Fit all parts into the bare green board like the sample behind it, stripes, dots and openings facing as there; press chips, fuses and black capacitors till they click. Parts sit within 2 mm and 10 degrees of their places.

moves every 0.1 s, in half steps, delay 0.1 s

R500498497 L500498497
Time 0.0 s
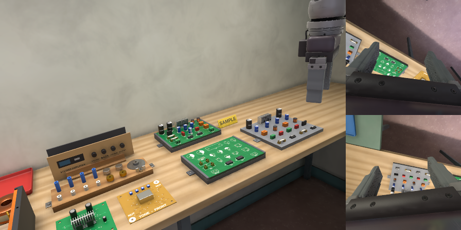C521 R651561448500600500438500422094e657451403 L579554386500600499437500422094e592454333

B504499502
B513497506
B526494513
B538492519
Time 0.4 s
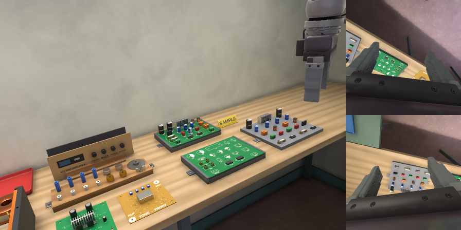C521 R646561451499600501439500421094e652452407 L575554388500600500439500421094e588454336

B549490524
B556488527
B561487530
B562488530
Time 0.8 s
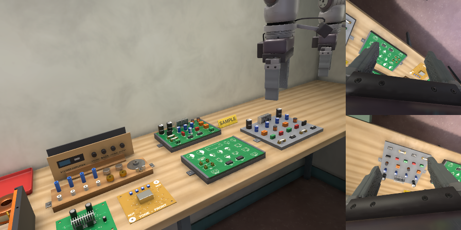C521 R619561469500600500445500416094e630452425 L554554401500600499445500417094e571454349

L501498496 B559489529
B553489526
B544490522
B534493517
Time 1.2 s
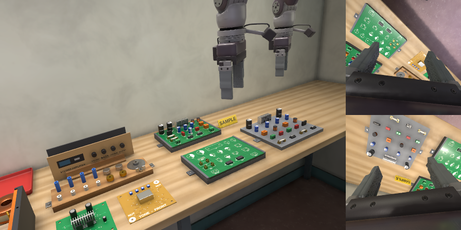C521 R591562484500600500452500412094e606451440 L531555411501600499451500413094e554454360

B522496511
hold
hold
hold
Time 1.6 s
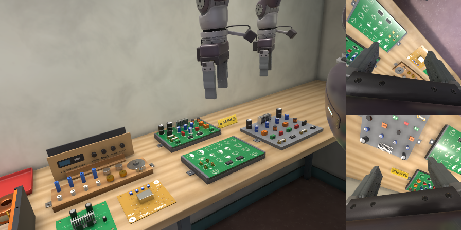C521 R584562487500600500453500412094e600451444 L526555413501600499453500412094e549453362

hold
hold
hold
R499498499
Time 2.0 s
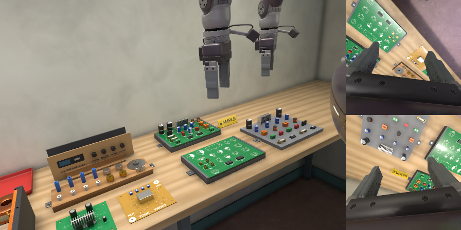C521 R585562487500600500453500412094e600452444 L526555413501600499453500412094e549454363

hold
hold
hold
hold
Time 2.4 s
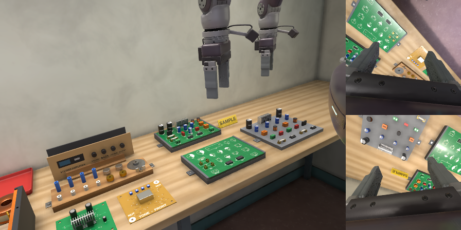C521 R585561487500600500453500412094e600451444 L526554413500600499453500412094e549454363

R499504499 L499504499
R500516497e499520501 L500518497e499520501
R501532496e500536500 L501534496e500536500
R503546497e500548503 L503546497e500548503
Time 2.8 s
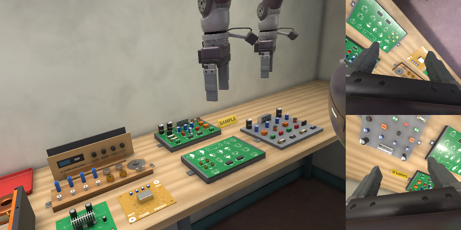C521 R585564487500600500453500412094e600453444 L526557413501600499453500412094e549455363

R501550499e497550506 L501550499e499548504
R501546499e499546504 L501546499e500546503
R500538497e500542500 L501540496e500542500
R500526497e503536494 L501526496e501536496
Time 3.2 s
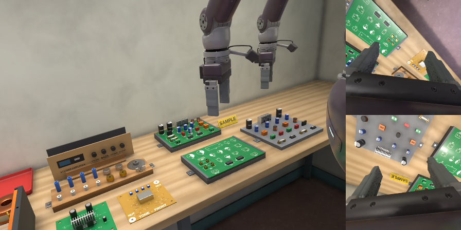C521 R585575487500600500453500412094e600465445 L526569413500600499453500412094e549467363

Le501522496
L500500497
hold
hold
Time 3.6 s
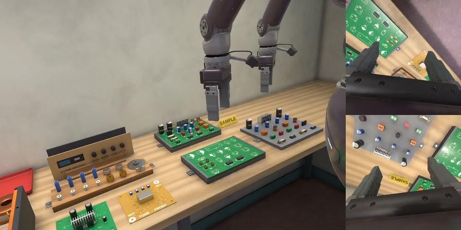C521 R585577487500600500453500412094e600467443 L526570413500600499453500412094e549470362

hold
R512510487500506500500 L493500493500498500500
R526522472500514500460 L484498488500494500500
R542542454500532500460 L468498479500490500500
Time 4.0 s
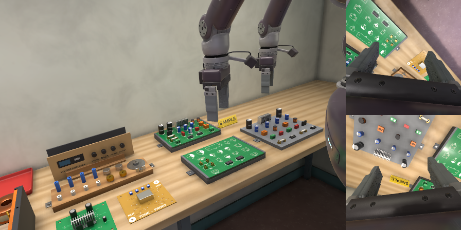C521 R587579485500600500449500414094e601468444 L524570412501600499455499411094e548470362

R551560444500548500460 L455498470500486500500
R557574441501558499467 L442500460500482500500
R555582442501558499500 L431498454500478500500
R549590447500550500500 L424498444501476501500
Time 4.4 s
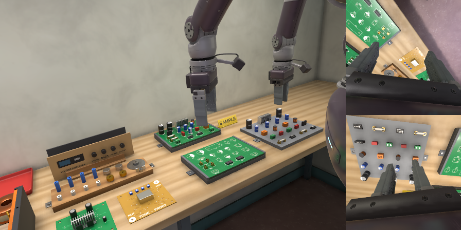C521 R598595474500600500421500439031e604473448 L513570405501600499466500406094e542470359

R540596456500536500500 L421498436500474503500
R528594469500520500500 L422500429499472501500
R518586481e501576558 L423500424499470501500e475502480
R509564490e499560545 L427500420500472500500e463500463
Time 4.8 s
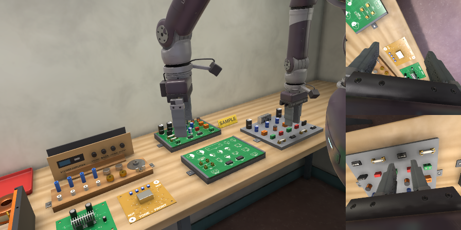C521 R605614467500600499411500454031e606488460 L496570392501600500486500401094e534470352

R504542496 L431498418500472500500
R500520497 L441498419499474501500
L448498423499476501500
L459498433499480501500
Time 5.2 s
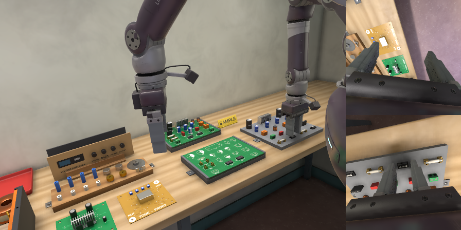C521 R605620467500600500411500453031e606494463 L483570376501600500504500400094e528470344

L468500443499484501500
L478500459499488501500
L487500472500492500500
L494498486
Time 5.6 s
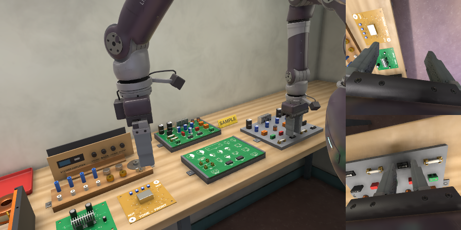C521 R605620467500600500412500453031e606494463 L478570368501600500513500401094e525470340

hold
hold
hold
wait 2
R501496496 L503498494
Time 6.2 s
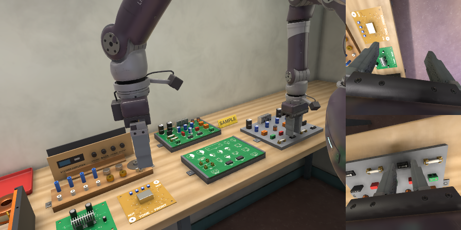C521 R605620467500600500412500453031e606494463 L477570367501600500514500401094e525470340

hold
hold
hold
R501504501
R502508504
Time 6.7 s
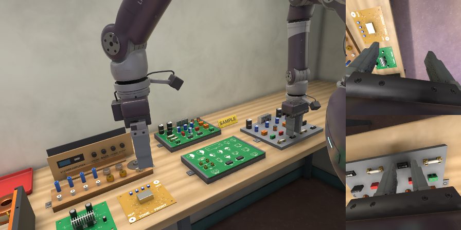C521 R605620466500600500412500453031e606494463 L477570366501600500514500401094e525469339

R503512503
R501512501
R500508497
hold
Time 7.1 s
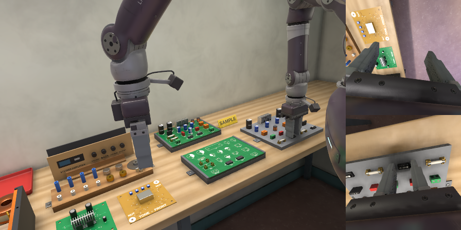C521 R605623467500600500412500453031e606496464 L477570367501600500514500401094e525469339

hold
hold
R501498499500500500469
hold
hold
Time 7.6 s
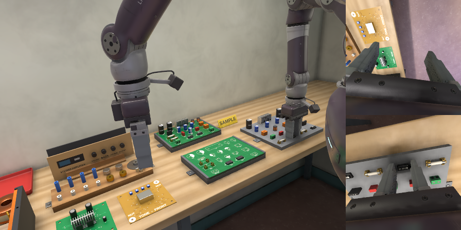C521 R605623467500600500412500453019e606496464 L477570367501600500514500401094e525469339

hold
R501488499
R500470497
R485462489
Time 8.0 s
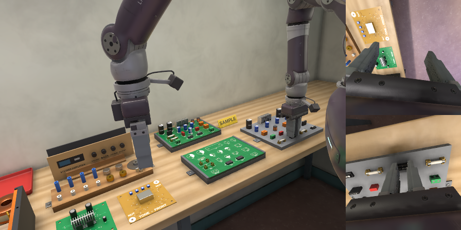C521 R605621467500600500412500453019e606494463 L477570367501600500514500401094e525469339

R462464476
R436472463
R414482452500500500500
R403490444
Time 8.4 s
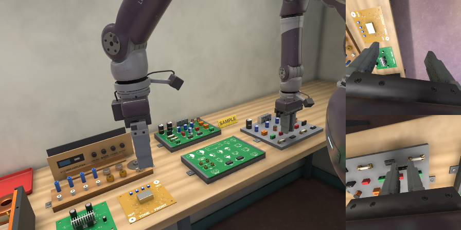C521 R595615462500600500412500453019e599489459 L477570366501600500514500401094e525469339

R400496441
R401498442
R400500444
R400500444
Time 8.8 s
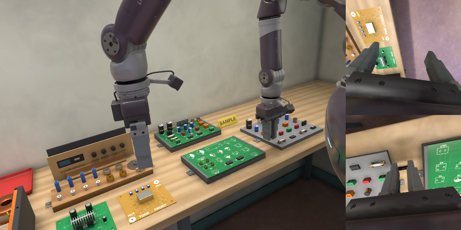C521 R571615449501600500412501453019e575488445 L477570366501600500514500401094e525469339

R400500444e421504439 Le499504501
R400498444e431504437
R396500445e439508431
R400500449e450512433
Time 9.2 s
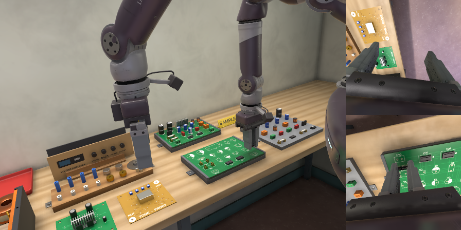C521 R551615438500600500412500453019e560489432 L477570366501600500514500401094e525470339

R407502453501500501500e456516441
R429508462e465520458
R456514474e476522476
R477514487e485518489
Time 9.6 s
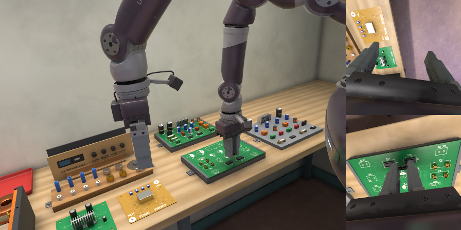C521 R535617430500600500412501453019e553492423 L477570366501600500514500401094e525470339

R491506495e494508497
Re497504500
hold
hold
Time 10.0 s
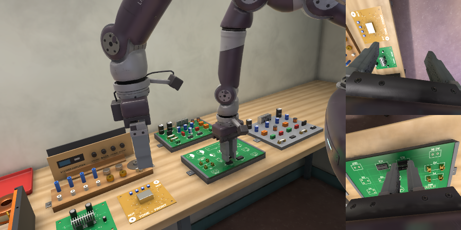C521 R534618429500600500412500453019e552493423 L477570366501600500514500401094e525470339

hold
hold
R503498503
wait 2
R501500499
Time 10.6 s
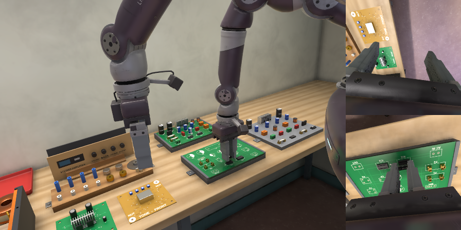C521 R534618430500600500412500453019e552493423 L477570366501600500514500401094e525470339

hold
hold
R501500496
R501504493
R501506493
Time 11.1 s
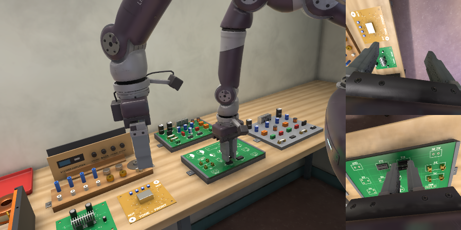C521 R534618429500600500412500453019e551494422 L477570366501600500514500401094e525470339

R501506496
R501504499
R503504500
R503504500
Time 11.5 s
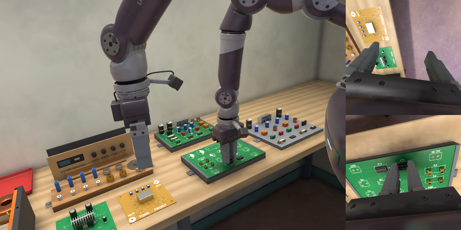C521 R534619428500600500412500453019e551495422 L477570366501600500514500401094e525470339

R503504500
R501502499
hold
hold
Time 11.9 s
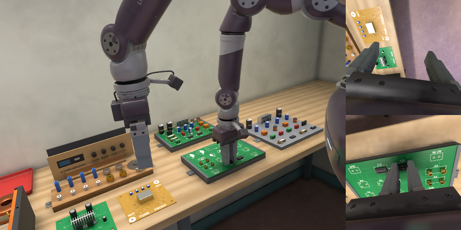C521 R534620429500600500412500453019e551496423 L477570366501600500514500401094e525470339

R501506499
R501510499
R501516499
R501518499
R501518499
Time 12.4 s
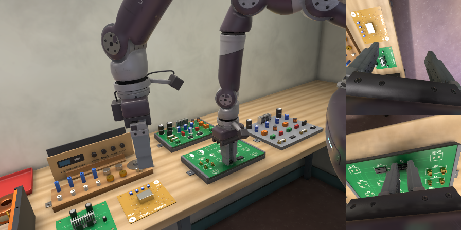C521 R534621429500600501412500453019e550496423 L478570366501600500514500401094e525470339

hold
R501516499
hold
R501514499
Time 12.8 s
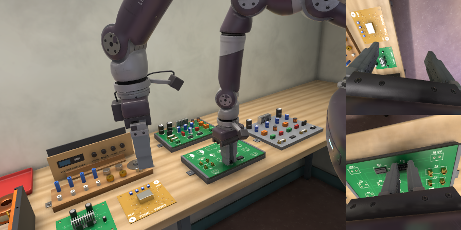C521 R534621429500600500412500453019e550496423 L477570366501600500514500401094e525470339

R501506499
R501498499500500500510
R501496499500500500507
hold
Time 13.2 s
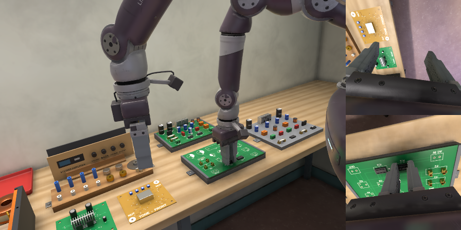C521 R534621429500600500412500453029e551496423 L477570366501600500514500401094e525470339

hold
R504496498
R509486502
R516476509
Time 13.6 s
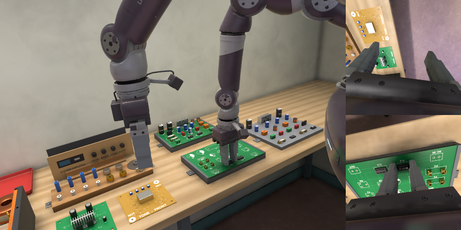C521 R534620429500600500412500453026e551495423 L477570366501600500514500401094e525470339

R542476522
R570482536500500500505
R589490548
R599496552
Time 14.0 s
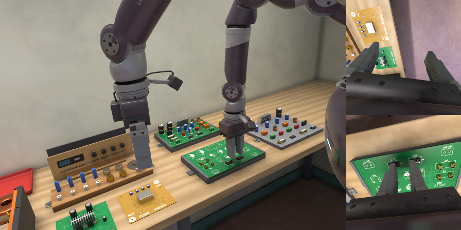C521 R542616433500600500412500453031e556491427 L477570366501600500514500401094e525470339

R602498555e572496555 Le499500501
R602498555e578496557
R602496555e579498559
R602496555
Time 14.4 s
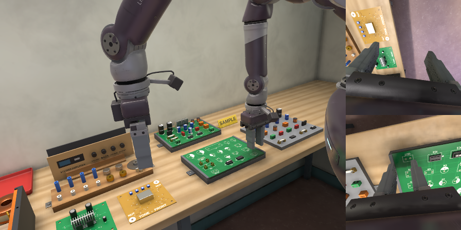C521 R566616445499600500412500453031e573489443 L477570366501600500514500401094e525469339

R600498556
R603498556
R604500555
R601500552
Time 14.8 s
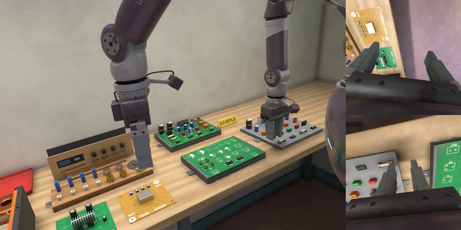C521 R587615457499600500412500453031e592489454 L477570366501600500514500401094e525469339

R600500553
R600500553
R602500555
R600498556e587510503 Le500498500
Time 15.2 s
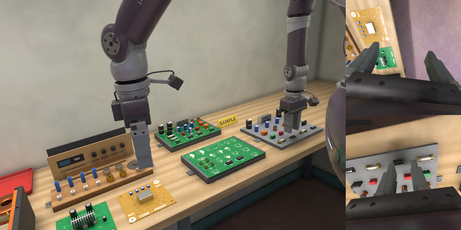C521 R608616468500600500412500453031e612490460 L477570366501600500514500401094e525470339

R600498559
R596502555
R581514542
R559524530
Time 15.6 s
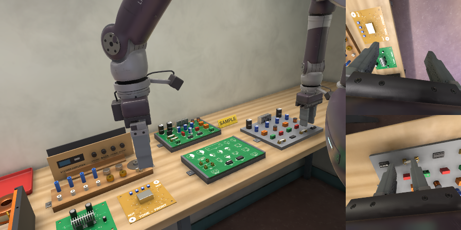C521 R625616478499600500412499453031e624492460 L477570366501600500514500401094e525469339

R532530516
R512528505
R503518500
hold
